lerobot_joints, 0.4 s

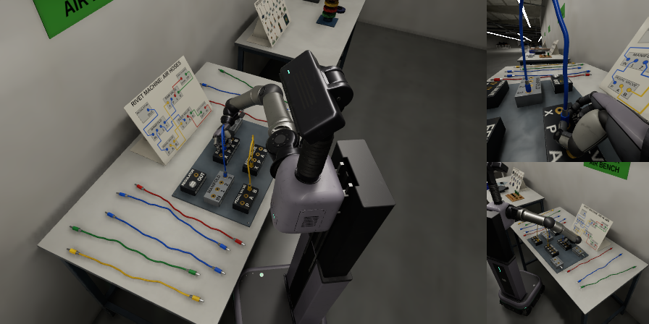R joints 64 94 59 60 1 -84 -80, 235 -463 48, -22 71 -67, 94 33 4, 3, tips 17 28 90, 15 49 92, 6 38 52, -8 36 46. Torso joints 830. Base. Camera 309 527 1118, -10 -65 -76, -99 11 4
{"j1.pos": 64.2, "j2.pos": 94.4, "j3.pos": 59.2, "j4.pos": 60.1, "j5.pos": 0.9, "j6.pos": -83.6, "j7.pos": -80.3, "grip.pos": 4, "thumb_x.pos": 16.9, "thumb_y.pos": 28.2, "thumb_z.pos": 89.9, "index_x.pos": 15.5, "index_y.pos": 49.1, "index_z.pos": 91.6, "middle_x.pos": 5.5, "middle_y.pos": 38.2, "middle_z.pos": 52.4, "ring_x.pos": -8.2, "ring_y.pos": 36.4, "ring_z.pos": 46.4, "t1.pos": 829.6, "forward.pos": 0.0, "left.pos": 0.0, "turn_left.pos": 0.0}

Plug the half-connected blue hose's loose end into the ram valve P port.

{"j1.pos": 64.5, "j2.pos": 98.9, "j3.pos": 57.1, "j4.pos": 66.3, "j5.pos": 6.7, "j6.pos": -75.6, "j7.pos": -78.8, "grip.pos": 0, "thumb_x.pos": 18.4, "thumb_y.pos": 53.0, "thumb_z.pos": 72.0, "index_x.pos": 21.9, "index_y.pos": 24.1, "index_z.pos": 69.8, "middle_x.pos": 5.5, "middle_y.pos": 37.4, "middle_z.pos": 53.2, "ring_x.pos": -8.2, "ring_y.pos": 36.0, "ring_z.pos": 46.8, "t1.pos": 829.2, "forward.pos": -0.1, "left.pos": -0.1, "turn_left.pos": 0.0}
